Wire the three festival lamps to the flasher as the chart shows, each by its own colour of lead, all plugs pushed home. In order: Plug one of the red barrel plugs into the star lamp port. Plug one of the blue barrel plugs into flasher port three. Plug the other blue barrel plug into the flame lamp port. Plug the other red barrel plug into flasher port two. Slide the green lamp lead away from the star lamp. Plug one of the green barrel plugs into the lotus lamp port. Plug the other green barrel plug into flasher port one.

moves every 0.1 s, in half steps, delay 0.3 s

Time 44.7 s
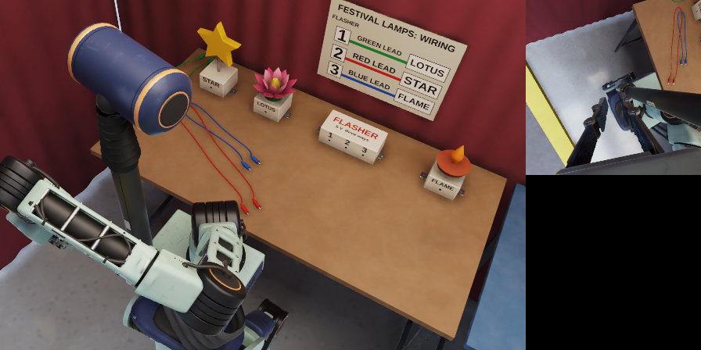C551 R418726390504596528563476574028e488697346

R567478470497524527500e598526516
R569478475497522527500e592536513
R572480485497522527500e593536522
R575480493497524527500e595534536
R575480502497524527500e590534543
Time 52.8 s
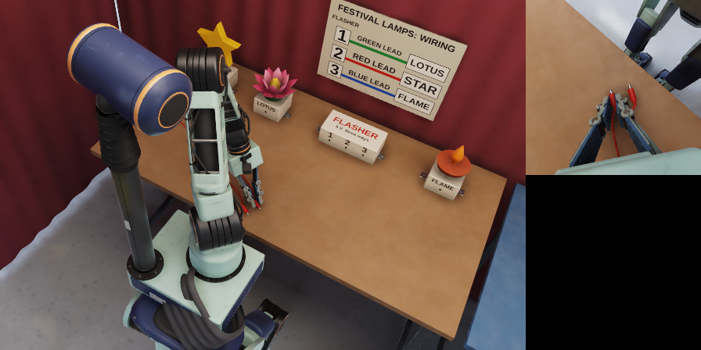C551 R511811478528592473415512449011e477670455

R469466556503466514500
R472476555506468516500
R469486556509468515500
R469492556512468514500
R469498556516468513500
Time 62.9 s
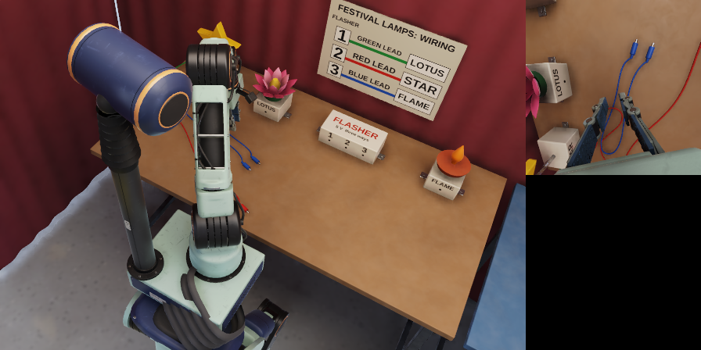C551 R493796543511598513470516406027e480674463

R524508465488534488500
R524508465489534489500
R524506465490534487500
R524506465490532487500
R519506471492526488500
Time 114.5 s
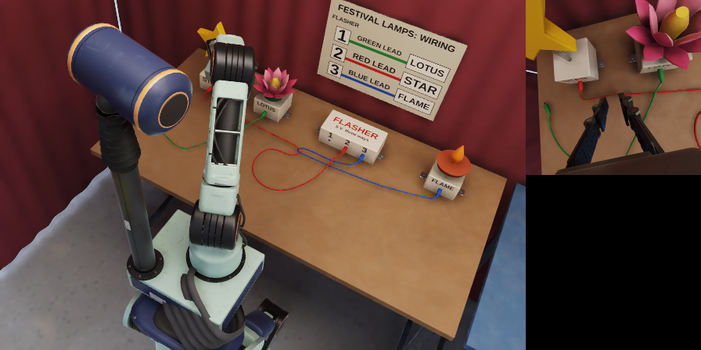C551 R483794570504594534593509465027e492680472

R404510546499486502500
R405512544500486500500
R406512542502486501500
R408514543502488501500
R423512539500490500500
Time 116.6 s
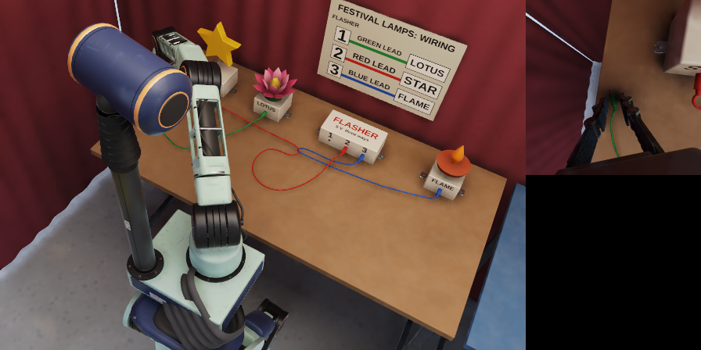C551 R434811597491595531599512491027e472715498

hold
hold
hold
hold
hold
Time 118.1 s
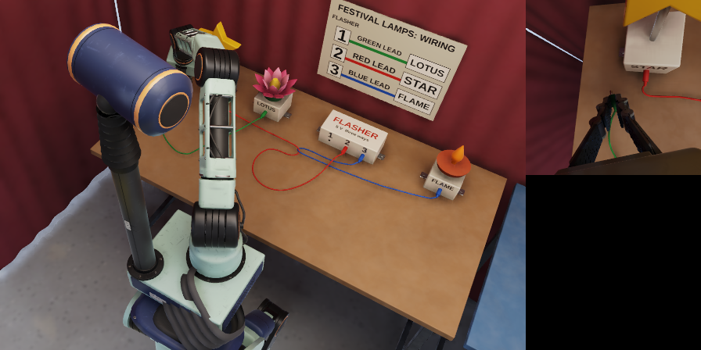C551 R452799585493594533598513485011e483697489

R589502445499508497500
R590502443498508495500
R592502444498508495500
R592502444497508497500
R589502445499508497500
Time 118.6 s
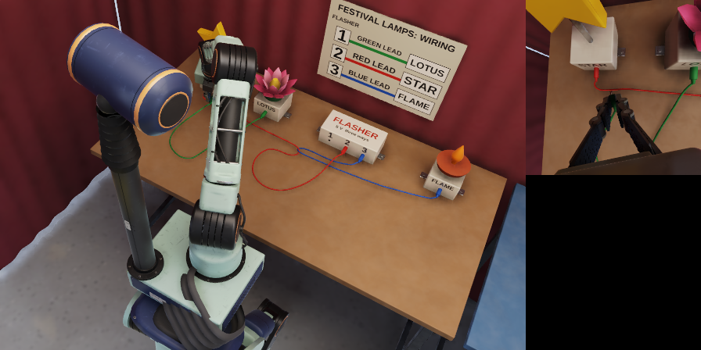C551 R477799570498594533597510478011e493684477

R589504445500508496500
R589502445498508495500
R589502445497508497500
R590502443497508497500
R590502443497508497500
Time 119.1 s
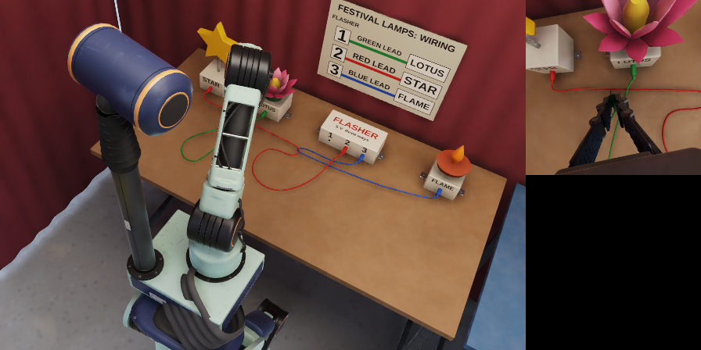C551 R499799556503594533596507471011e500677466

R589502445497508497500
R592504444497508497500
R589504445497508497500
R592502444497508497500
R592502444497508497500e532498470
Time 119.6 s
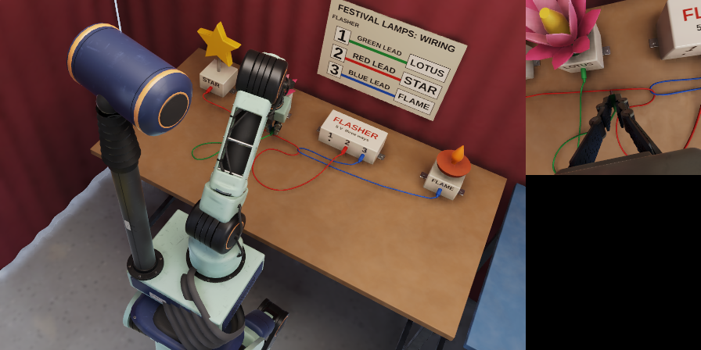C551 R524800541508595531593504464011e507673456

R590504452499508497500e534502476
R589508464499510497500e536508487
R584516492499510497500
R570524519499508497500
R551524533499506497500
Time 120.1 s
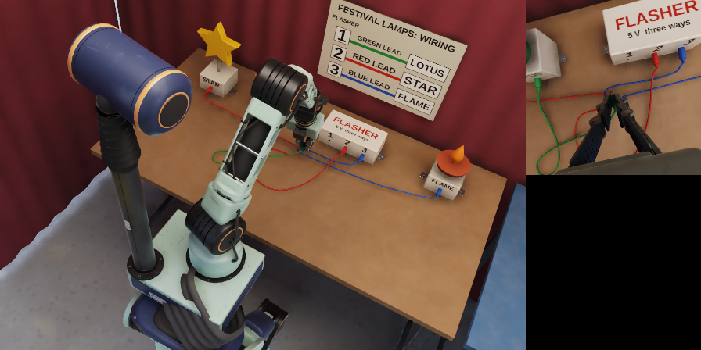C551 R549801526512595528591501457011e516673448

R529518534501504498500
R513508521
R503502508
hold
hold
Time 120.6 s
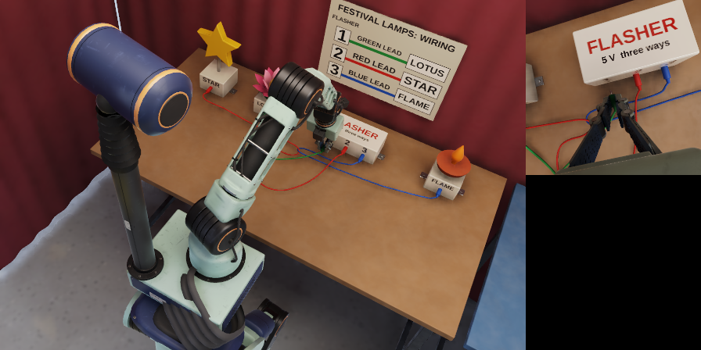C551 R566806531515595527587500451011e525680454

R504500506
R507500514
R509500515
R506500511
R505500509
R505500509
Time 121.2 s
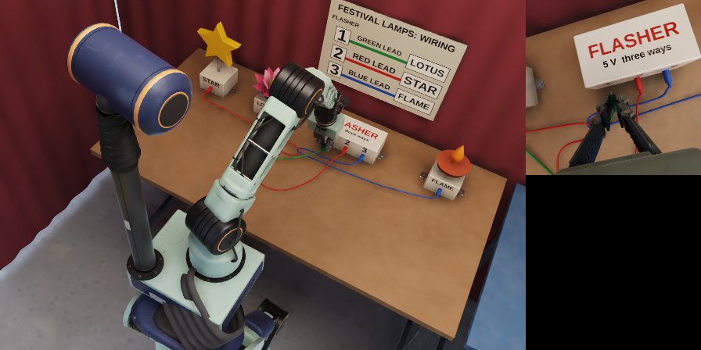C551 R566806532515595527587500451011e526681456

R507500509
R508500512
R509500515
R510500517
R509500519
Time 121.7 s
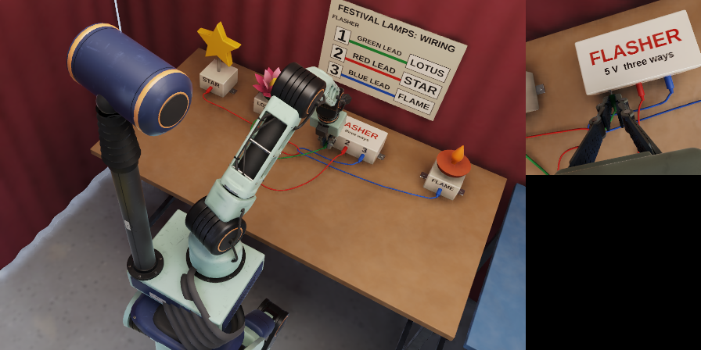C551 R568806535515595527587500451011e527682457

R511498520
hold
R506498511
R504498506505500498500
R500498500
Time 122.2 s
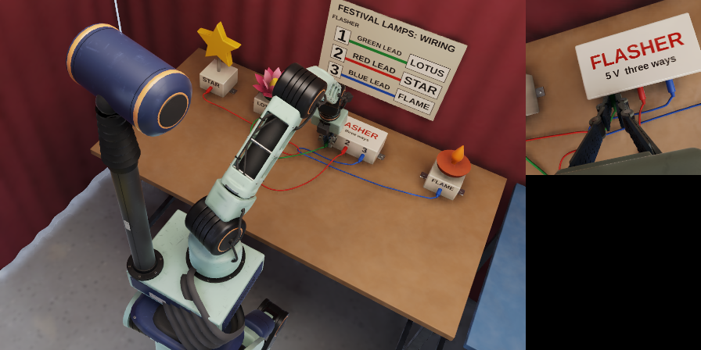C551 R569807537514596525587500451011e528684459

R499498497
R497498497
R497498497
hold
hold
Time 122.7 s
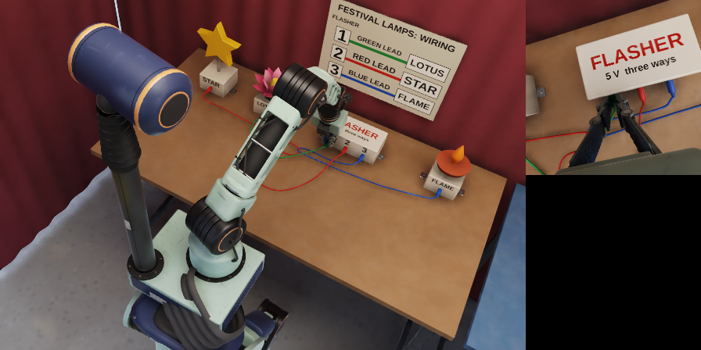C551 R569807537515595527587500451011e528683458

R498498495499500502515
hold
hold
hold
R494490493
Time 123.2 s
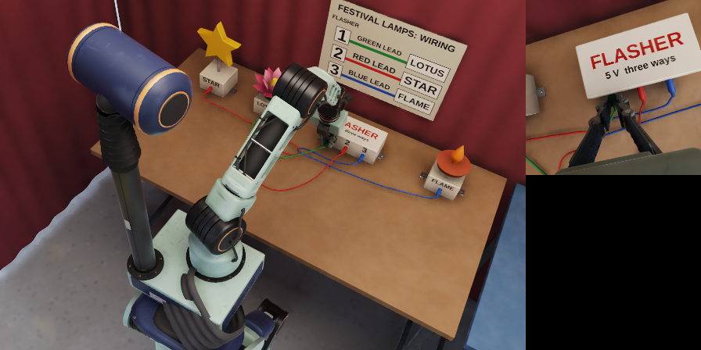C551 R569807536515595527587501451018e528683458

R486470481
R479448467500500500505
R474434454
R471426446500500500515
R469426445
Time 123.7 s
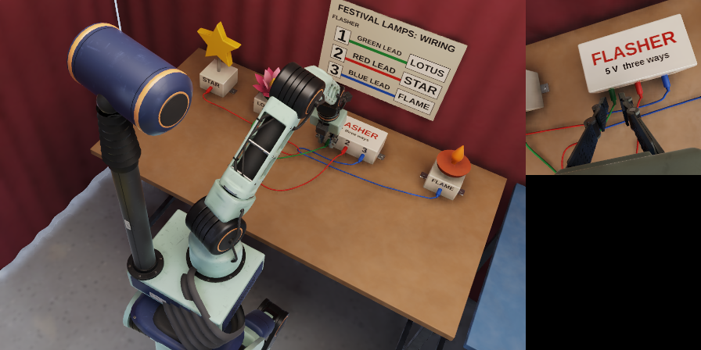C551 R568803534515595527587501451027e526680455

R469428445497500501517
R469430445
R471442455499500502511
R480456465
R489476480
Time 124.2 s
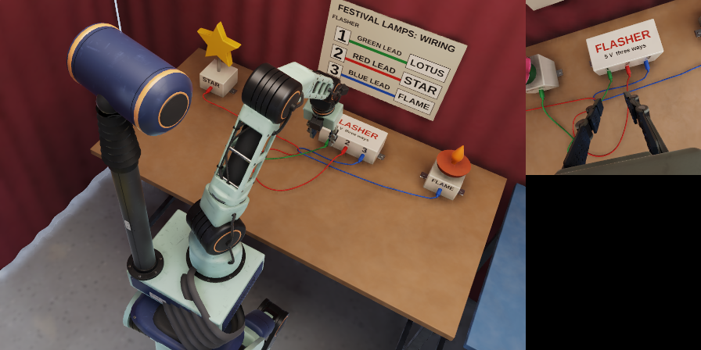C551 R560784520515595528587500451049e512668438

R495490491
hold
hold
hold
hold
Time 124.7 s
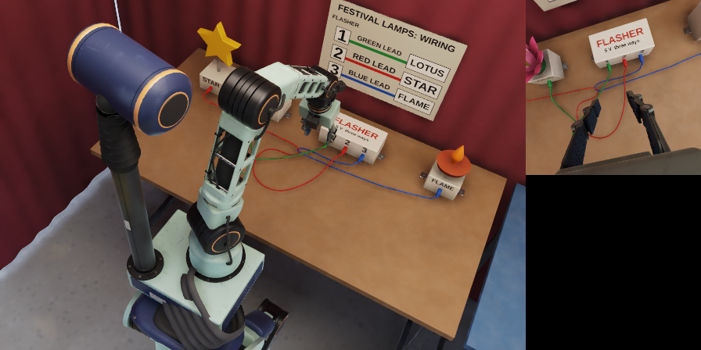C551 R555774512515595527587501451060e501664430

hold
hold
hold
hold
hold
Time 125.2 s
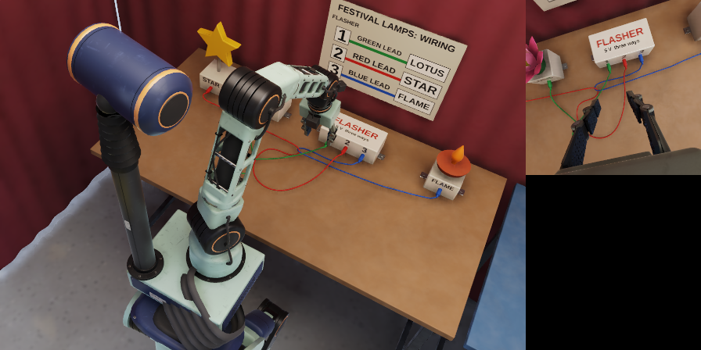C551 R555774512515595527587501451060e501664430

hold
hold
hold
hold
hold
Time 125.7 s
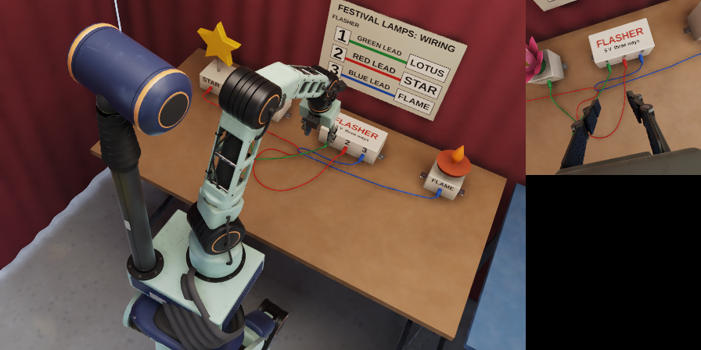C551 R555774512515595527587501451060e501664430

done
